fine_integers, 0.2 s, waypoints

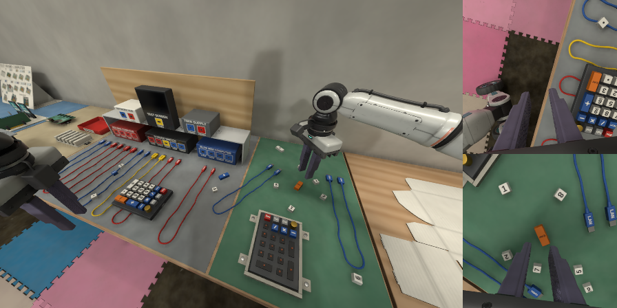R 495 -326 87, 0 -8 -100, 99 10 -1, 28. L 398 336 126, 0 0 -100, 100 -9 0, 29. Base. Head -8 39. Camera 155 -12 477, 77 -11 -63, -14 -99 0
49503,-32598,8689,20673,22899,-936,2780,39791,33599,12611,23140,21230,-13,2905,0,0,0,-1447,6828

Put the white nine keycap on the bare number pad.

55033,-36337,8182,17341,24835,-1046,2780,39788,33593,12606,23139,21231,-23,2905,-7,-2,3,-1447,6828
